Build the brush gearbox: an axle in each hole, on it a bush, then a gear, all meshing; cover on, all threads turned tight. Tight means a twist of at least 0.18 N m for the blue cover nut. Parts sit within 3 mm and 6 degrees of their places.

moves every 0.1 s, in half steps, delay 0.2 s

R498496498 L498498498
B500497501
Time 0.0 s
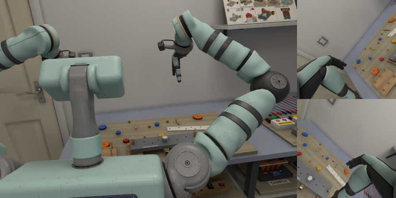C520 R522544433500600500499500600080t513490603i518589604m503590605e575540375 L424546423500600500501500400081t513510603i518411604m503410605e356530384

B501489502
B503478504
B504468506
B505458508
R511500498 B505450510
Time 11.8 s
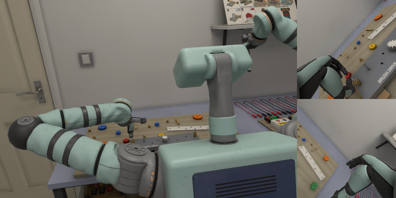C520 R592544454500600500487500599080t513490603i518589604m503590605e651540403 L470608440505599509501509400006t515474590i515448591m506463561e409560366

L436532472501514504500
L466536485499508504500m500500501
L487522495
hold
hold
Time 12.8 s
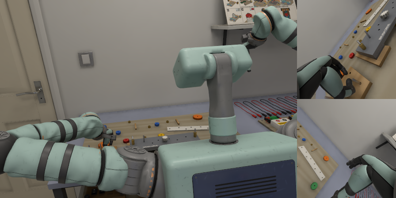C520 R592544454500600500487500599080t513490603i518589604m503590605e651540403 L450617431501600509486509401006t515474590i515448592m505464562e411556341

L502528500t500496500i501505500
L502532500
L502524498
L500508498t500497500i500505500
L500500498502500500500i500505500
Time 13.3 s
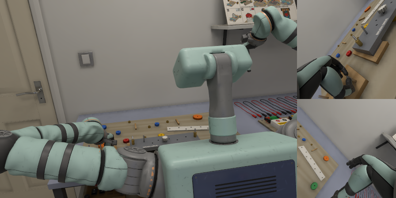C520 R592544454500600500487500599080t513490603i518589604m503590605e651540403 L450623431501600509486509401002t515471590i515451592m505464562e410557344

Lt500500501i500505500
Lt500500499i500501498
Lt501497498i501502497m500500497
hold
Lt501496498i501503499
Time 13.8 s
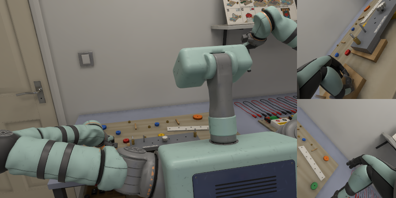C520 R592544454500600500487500599080t513490603i518589604m503590605e651540403 L450624431501600509486509401000t514470591i516455592m505464562e410557344

L500486498m500500497
L500472498
L506450499500498500500m500500497e500502492
L518426502500494500500m500500497
L532428505500492500500
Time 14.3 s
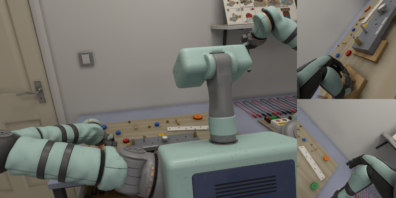C520 R591544454500600500487500599080t513490603i518589604m503590605e651540403 L450622431501600509486509401000t515469590i516455591m505463558e410557343

L542454507500492500500
L547474508500492500500
L549480510500492500500
L553486511500492500500e495514573
L555494510500492500500e489558590
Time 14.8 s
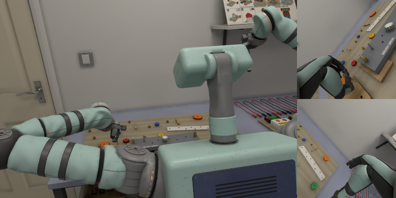C520 R592544454500600500487500599080t513490603i518589604m503590605e651540403 L459608433500600509493509401000t515469590i516455591m505463555e409558349

Re500500502 L556500508500492498500e489610608
L561500509501488496500e504660638
L572500517503486496500e543640654
L592500521502488500500e570564652
L598506519502488502500e581506631
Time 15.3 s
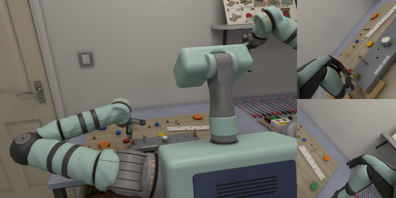C520 R592544454500600500487500599080t513490603i518589604m503590605e651540403 L473607436500600508501508400000t515469590i516455591m505463555e408578375

L583512513502488502500e572494597
L550522506e544508552
L518522500e519520518
L502512498
hold
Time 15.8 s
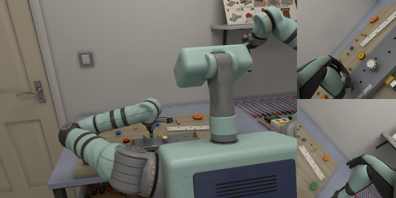C520 R592544454500600500487500599080t513490603i518589604m503590605e651540403 L494611442498600509511509401000t515469590i516455591m505463555e425585405

hold
hold
hold
L496500501
L493504505
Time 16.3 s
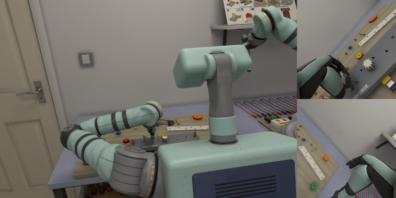C520 R592544454500600500487500599080t513490603i518589604m503590605e651540403 L495613442499600509511509401000t515469590i516455591m505463555e425587405

L495508503
L500508500
L500504498
hold
hold
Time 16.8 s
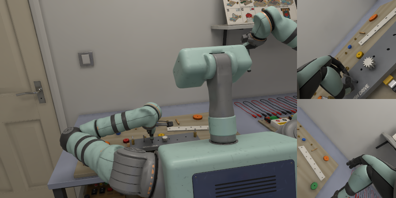C520 R592544454500600500487500599080t513490603i518589604m503590605e651540403 L494615443499600509511509401000t515469590i516455591m505463555e425589405

L501502496
L501508496t501497499m500499499
L501510496t500499500i500501500m500500499
L501510496t500501500i500499500m500501500
L501506496t500502500m500501501
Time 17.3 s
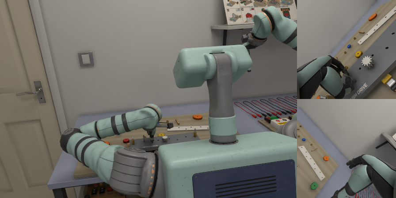C520 R592544454500600500487500599080t513490603i518589604m503590605e651540403 L494617443499600509511509401000t515469590i516455591m505463555e425590404

Lt500502500i500498500
Lt500503500i500497500
L500494498t500503500i500496500
L498476498t500502500i499495500m500500503
L490458498m500500505
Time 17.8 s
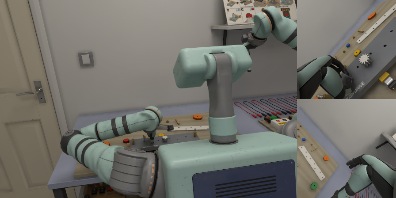C520 R592544454500600500487500599080t513490603i518589604m503590605e651540403 L494619442499600509511509401001t515472590i516452592m505464555e425592404

L459452500i499498500m500500505
L427454499500498500500m500499504e448490436
L404470498
L396488500
L393498502t500500501m500500501
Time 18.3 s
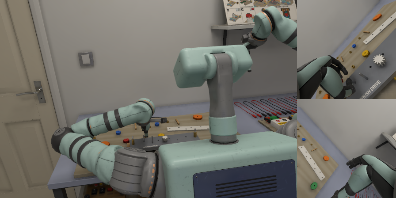C520 R592544454500600500487500599080t513490603i518589604m503590605e651540403 L486609442499600509512509401006t515474590i515448592m505464561e418586397

L393500502e460498391
L393502502e470500398
L394504500e480510410
L398514501e490540432
L404526500
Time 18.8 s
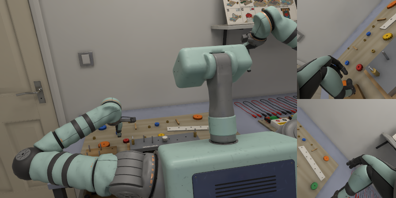C520 R592544454500600500487500599080t513490603i518589604m503590605e651540403 L457609443500600509512509401006t515474591i515448592m505463562e406585367

L433534498
L466536497
L488522498
hold
L503498496
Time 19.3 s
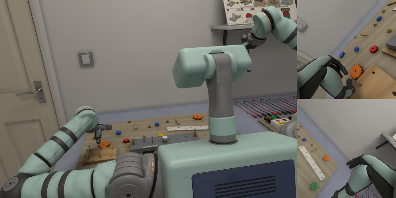C520 R591544454500600500487500599080t513490603i518589604m503590605e651540403 L436616443499600509512509401006t515474591i515448592m505463562e405597353

hold
hold
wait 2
L503496496
hold
L502496498
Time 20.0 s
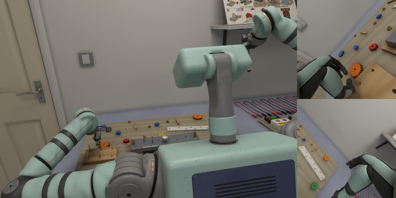C520 R591544454500600500487500599080t513490603i518589604m503590605e651540403 L435617443499600509512509401006t515474591i515448592m505463562e405598353

hold
hold
L500512500
L500526500t500497500i500503500
L500530500t500495500i500505500
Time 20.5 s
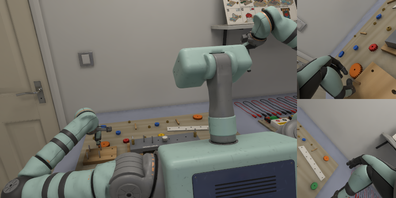C520 R591544454500600500487500599080t513490603i518589604m503590605e651540403 L436617443499600509512509401006t515474591i515448592m505463562e405598353

L500528498i500505500
L500518498t500497500i501505500
Lt500497500i501505500
Lt500502500i501505500
Lt500500499i500501499
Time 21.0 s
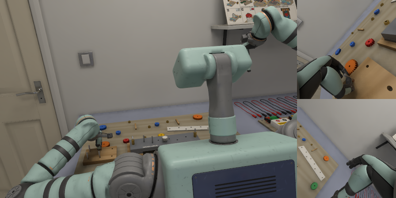C520 R591544454500600500487500599080t513490603i518589604m503590605e651540403 L436624443499600509512509401000t515470591i515453592m505463562e406603352

Lt500497497i500503497m500500498
Lm500500497
Lt501495498i501503498
L501492496m500500497
L501476496
